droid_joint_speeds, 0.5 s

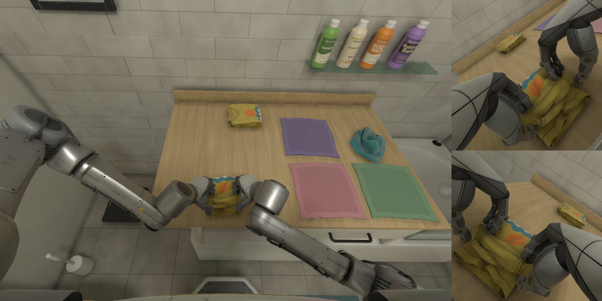R joints 8 25 -54 117 0 -69 52, 457 -32 904, -5 13 -99, 97 26 -2, 31, tips 15 27 134, 25 74 135, 7 74 135, -11 75 132. L joints 65 41 -123 119 -5 -61 126, 448 84 904, -6 -13 -99, -96 26 2, 33, tips 15 -26 134, 25 -75 135, 7 -75 135, -11 -76 131. Torso joints 916. Base. Head 0 52. Camera 130 32 1610, 61 -2 -79, 0 -100 2

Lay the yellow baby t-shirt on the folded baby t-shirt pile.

[0.02, 0.00, 0.01, 0.00, 0.06, -0.04, -0.01, 0.51, -0.001, -0.015, 0.000, 0.000, 0.015, 0.000, 0.000, 0.015, 0.000, 0.000, 0.015, 0.000, 0.02, 0.00, 0.01, 0.00, 0.06, 0.05, -0.01, 0.51, -0.001, 0.013, -0.002, 0.000, -0.015, 0.000, 0.000, -0.013, 0.000, 0.000, -0.013, 0.000, 0.000, 0.000, 0.000, 0.000, 0.00, 0.00]
